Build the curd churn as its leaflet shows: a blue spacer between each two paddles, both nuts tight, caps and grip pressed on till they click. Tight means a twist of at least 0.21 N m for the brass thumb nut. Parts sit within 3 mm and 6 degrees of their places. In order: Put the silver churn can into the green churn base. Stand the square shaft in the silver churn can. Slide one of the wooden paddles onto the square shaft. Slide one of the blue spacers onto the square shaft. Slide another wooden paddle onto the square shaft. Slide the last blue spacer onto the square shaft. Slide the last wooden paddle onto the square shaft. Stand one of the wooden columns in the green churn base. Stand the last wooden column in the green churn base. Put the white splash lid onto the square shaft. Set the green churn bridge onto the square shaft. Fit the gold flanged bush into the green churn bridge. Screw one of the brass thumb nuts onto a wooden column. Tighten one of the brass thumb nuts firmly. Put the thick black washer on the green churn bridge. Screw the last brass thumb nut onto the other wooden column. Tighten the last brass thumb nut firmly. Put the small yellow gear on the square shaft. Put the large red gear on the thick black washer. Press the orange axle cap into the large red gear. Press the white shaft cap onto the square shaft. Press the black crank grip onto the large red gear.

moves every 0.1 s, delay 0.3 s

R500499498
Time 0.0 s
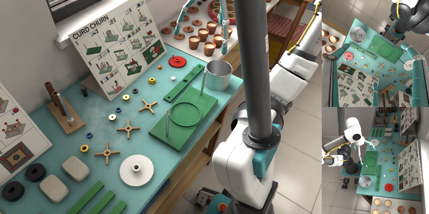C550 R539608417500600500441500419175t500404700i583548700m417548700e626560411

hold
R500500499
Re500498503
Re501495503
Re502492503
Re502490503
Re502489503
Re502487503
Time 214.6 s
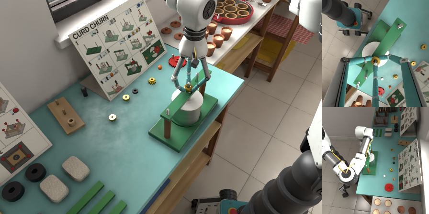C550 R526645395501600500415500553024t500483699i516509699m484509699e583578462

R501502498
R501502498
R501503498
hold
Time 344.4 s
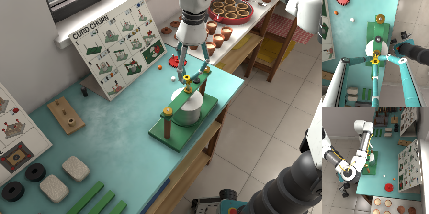C550 R524633395500600500548500412021t500484699i514508700m484510700e579578462

R504504500500501500500
R503505500
R502506499
R501506499
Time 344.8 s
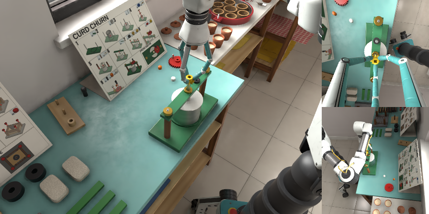C550 R526634396500600499548499412021t500484699i514508700m484510700e581578462

R501506499
R501506499
R501507499
R501507498500501501500
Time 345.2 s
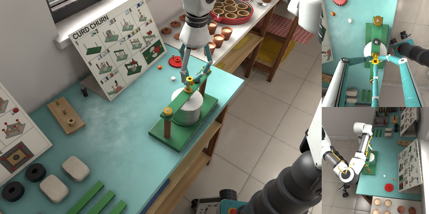C550 R526636396500600500548500412021t500484699i514508700m484510700e582579462

R501507498500502501500
R501506498
R501506499500502500500
R501506499
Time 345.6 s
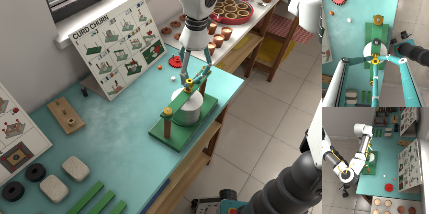C550 R526639396500600500547500412021t500484699i514508700m484510700e583579463

R501507499
R501507498500499500500
R501506498
hold
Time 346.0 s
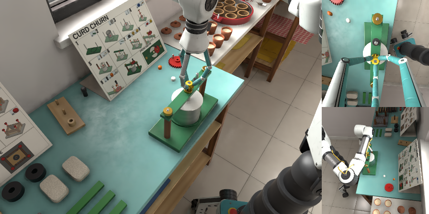C550 R526641396500600499545500411021t500484699i514508700m484510700e583580463

R500501499500499500500
hold
hold
R501499498
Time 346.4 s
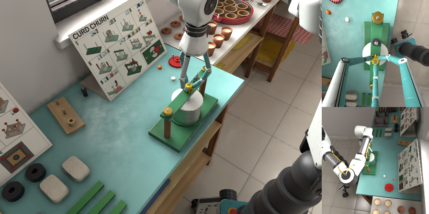C550 R526643396500600499546500411021t500484699i514508700m484510700e584580463

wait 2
Rt500506498i491495496m510494496
Rt500499500i499500499m502498499
Rt500494501i505503500m497501500
Rt500493501i506504501m496502500
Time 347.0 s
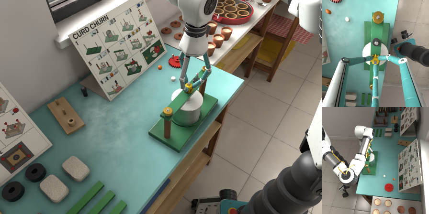C550 R526643396500600499547499412021t500484699i514508699m484510700e584580463

hold
Rt500499500i502501500
hold
R501497499
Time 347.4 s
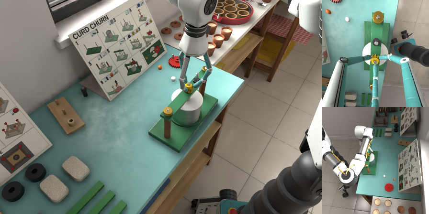C550 R526643396500600499547499412033t500477700i519511700m480511700e584580463

R501488499
R501478500
R501473505501497500500
R500475514501493500500
R499482530500486500500
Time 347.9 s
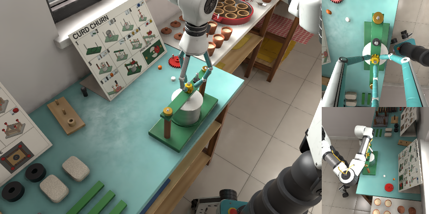C550 R526640396500600499547499412033t500477700i519511699m480511700e583580463

R499491546500480500500t500499500i501501500
R499502558500477500500
R499511563500475500500t500499500m499501500
R498519565501475500500
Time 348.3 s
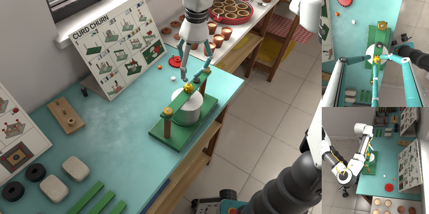C550 R526634402500600500555500416033t500477700i519511699m480511700e586578463

R498524564501475501500
R498528563501476501500
R499530563501477501500t500499500i501500500
R499531562501477501500
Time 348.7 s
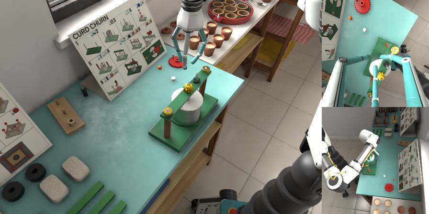C550 R525638422500600499575499434035t500476700i520512700m479512700e600573466

R498532562501477501500
R498533561501477501500
R499534561501477501500t500499500i501501500m499500500
R499534560501477501500
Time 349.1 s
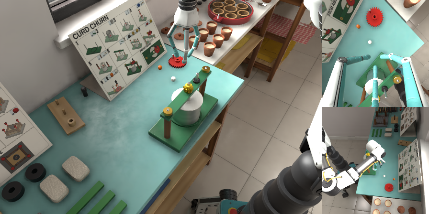C550 R524648442500600499589500455036t500475700i521512700m479512700e609571466

R499534560501477501500
R499535558501476500500
R498535554501477501500
R499534543501481500500
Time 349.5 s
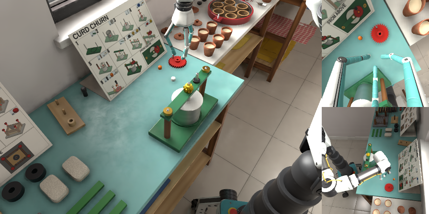C550 R524661464500600499598500481038t500474700i522513700m478512700e611571466

R500529530501486501500
R501519517
R501509508
hold
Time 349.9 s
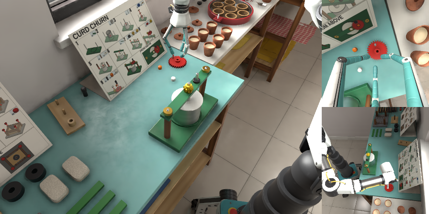C550 R523672479500600499600500503038t500474700i522513700m478512700e608574466

hold
hold
hold
R500508498
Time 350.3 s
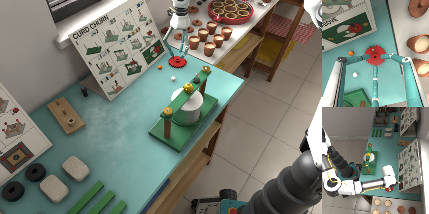C550 R523675481500600500600500507038t500474700i522513700m478512700e608575466

R500518498
R500524498
R501523498
R501515498501500500500
hold
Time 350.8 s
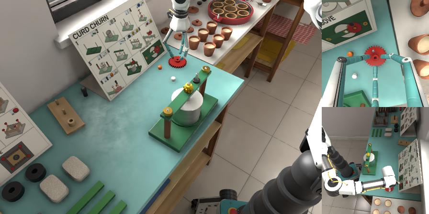C550 R523679481500600500600500506038t500474700i522513700m478512700e606576466

hold
Rt500504500i497498500m503499500
Rt500506500i496497500m504498500
Rt500506500i496497500
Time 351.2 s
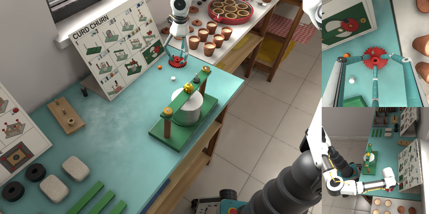C550 R523683481500600500600500506038t500474700i522513700m478512700e605578466

Rt500506500i496497500m504497500
Rt500506500i495498500m504497500
Rt500506500i495498500m504498500
Rt500500499i499500500m504498500
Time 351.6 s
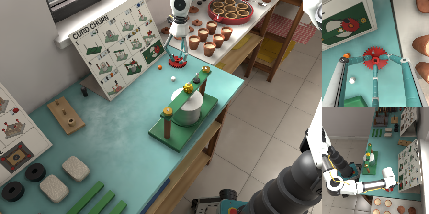C550 R523683481500600501600500506026t500481700i517510700m482510699e605578466

Rt500503499i497497499m503498499
Rt500509497i490494496m509495496
R501498498t500515495i484491494m515492494
R502487494t500516495i482490493m517491494
R503474486500499500500i482489493m516491494
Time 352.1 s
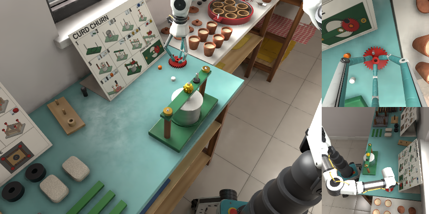C550 R523683481500600501600500507022t500483700i516509700m485508699e605578466

R504459473500498500500t500513496m517491494
R507451460
R508448451500497500500
R509447446
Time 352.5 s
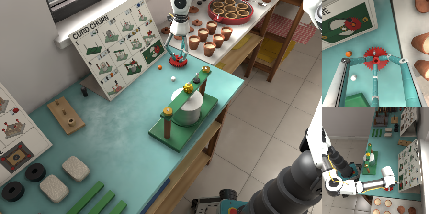C550 R523679479500600501600500507019t500486699i515510699m486508699e607577466

R510449443499497499500
R510450441499497499500
R510451441499497499500
R510451441500497500500
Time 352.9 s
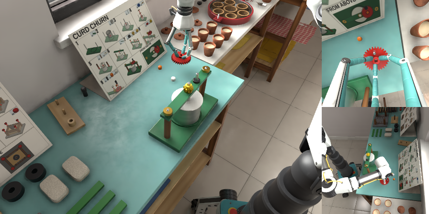C550 R525662462499600501599501510019t500486699i515510699m486508699e613570466

R510450441500497500500
R510451441
R511454440500497499500i483487493m518492493
R511458438499497499500
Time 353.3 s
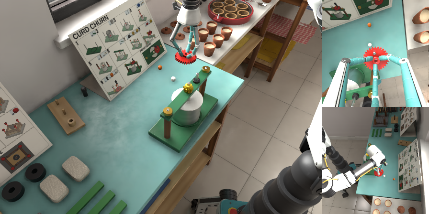C550 R528648446499600501599501513019t500486699i515510699m486508699e615568466

R511468435499496499500
R511480434500496499500
R510492441
R509500452500498500500e476504499
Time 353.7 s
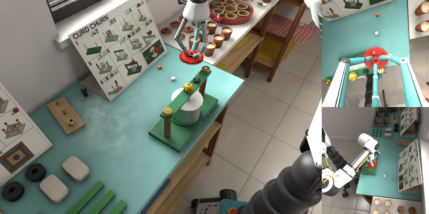C550 R531634427499600501599501516019t500486699i515509699m487508699e611569466

R506502469
hold
hold
hold
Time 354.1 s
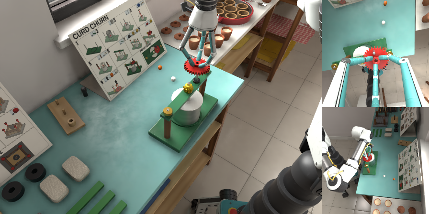C550 R534632408499600501598500519019t500486699i515509699m487508699e599573466

hold
Ri481489493m516491494
hold
R500501498
R500503498500499499500
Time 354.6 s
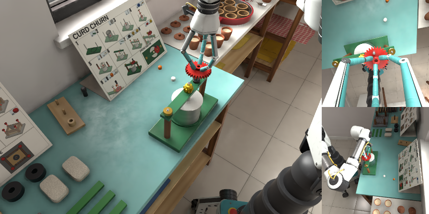C550 R534632407500600501598500519019t500486699i515509699m487508699e598573466

R500505498
R500506499
R501506499
R501506499
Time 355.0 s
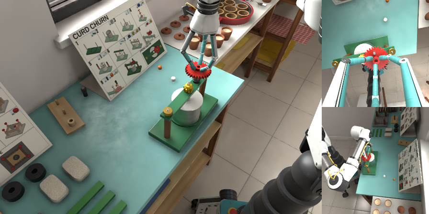C550 R534633407500600501598500520019t500486699i515510700m487508699e598573466

R501506498t500512496i482488492m517492493
R501506498
R501506498
R501506499
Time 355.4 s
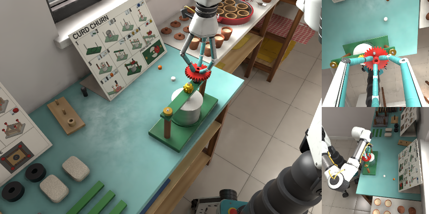C550 R534635407501600501598499520019t500486699i515510700m487508699e598574466

R501506499
R501506499
hold
hold
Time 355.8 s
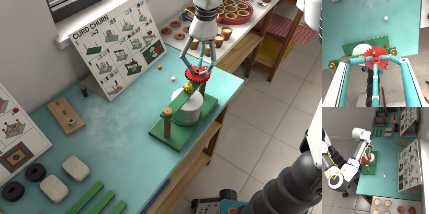C550 R534638407500600501598499520019t500486699i515509699m487508699e599574466

hold
hold
hold
R501501498
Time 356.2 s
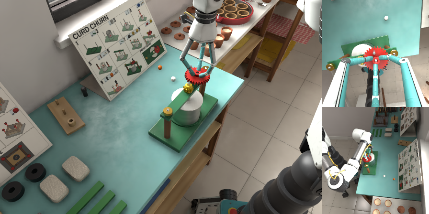C550 R534639407500600501598499520019t500486699i515509699m487508699e599574466

R501503498
R501505499
R501505499
R501505499
R501505498500501500500
hold
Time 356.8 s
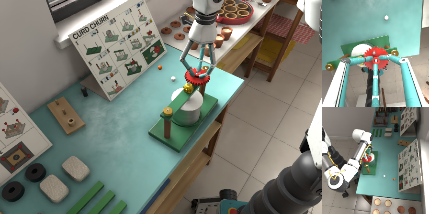C550 R534641407500600501598499520019t500486699i515509699m487508699e599574466

hold
hold
hold
hold
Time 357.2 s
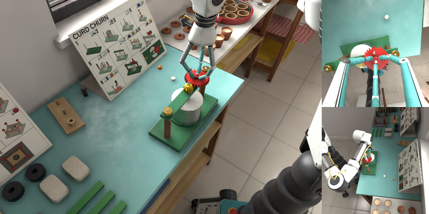C550 R534642407501600501598499520019t500486699i515509699m487508699e599575466

hold
Rt500506498i490494496m508496497
Rt500499500i500500501m500500501
Ri501500500m499500500
Rt500499500i501501500m499501500
Rt500499500i501501499m499501499
R500499499t500498500i502501500m498501500
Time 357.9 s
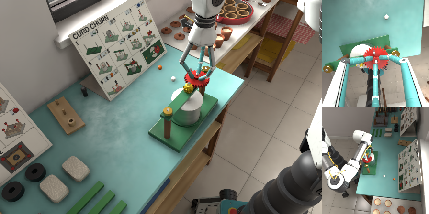C550 R534642407501600501598499519022t500484699i517510700m485509699e599575466

Rt500493500i505502500m495503500
Ri503502500
Ri501501500
Rt500498500m498500500
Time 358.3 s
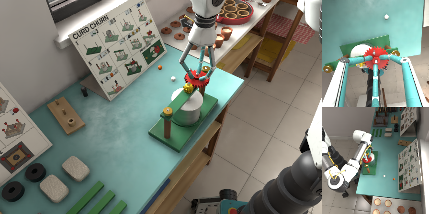C550 R534642407501600500598499519029t500480699i520511700m483510699e599575466

R501492498
R501481498
R499472501
R497470507500499500500
R490475519t500502500i497498499m503499500
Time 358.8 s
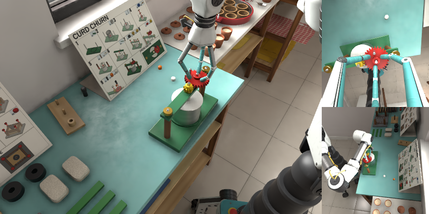C550 R534642407501600500598499519036t500476699i521512700m479512699e599575466

R483484534500498500500t500506498i491494497m508496498
R476497547500498500500t500500501i501500500m500500501
R472510554500497500500t500498501i504502501m497502501
R471522557t500498501i504503502m496502501
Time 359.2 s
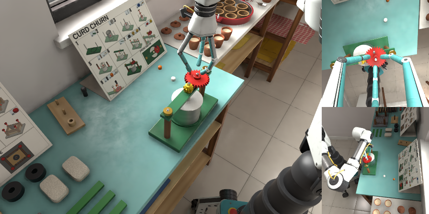C550 R533634409500600500598500520035t500476699i520512699m479512699e599573466

R471531557501497501500
R472537556501497501500
R474540554
R474543552501498501500m501500500
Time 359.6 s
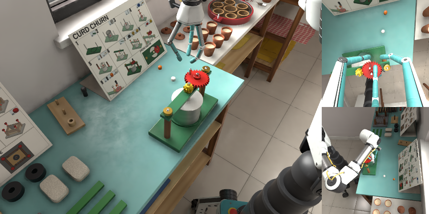C550 R524636425501600499597499523034t500477700i520512699m480512699e602573466

R475545551501498501500
R475546550501498501500
R476548548501497501500
R477549547
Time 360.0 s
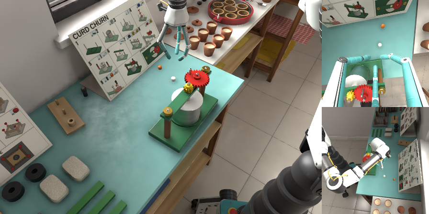C550 R515648443501600499597499525034t500477700i520512700m480512699e601575466

R478550545501498501500
R481547538501498501500e477518494
R486541528e481516494
R491530517e486510496
